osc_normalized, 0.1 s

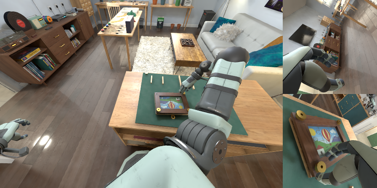R 299 -538 75, 0 -1 -100, 14 99 -1, 39, tips 12 14 105, 20 65 105, 6 65 105, -8 34 55. L 524 328 156, 41 10 -91, -89 27 -37, 39, tips 12 -13 105, 20 -65 105, 5 -65 105, -8 -34 55. Base. Head -34 52. Camera 115 -42 601, 51 -34 -79, -56 -83 0

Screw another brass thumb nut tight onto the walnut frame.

[0.003, -0.006, -0.011, 0.000, 0.000, 0.000, 0.03, 0.000, 0.000, 0.000, 0.000, 0.000, 0.000, 0.000, 0.000, 0.000, 0.000, 0.000, 0.000, 0.000, 0.000, 0.000, 0.000, 0.000, 0.000, 0.01, 0.000, 0.000, 0.000, 0.000, 0.000, 0.000, 0.000, 0.000, 0.000, 0.000, 0.000, 0.000, 0.000, 0.000, 0.000, 0.000, 0.000]
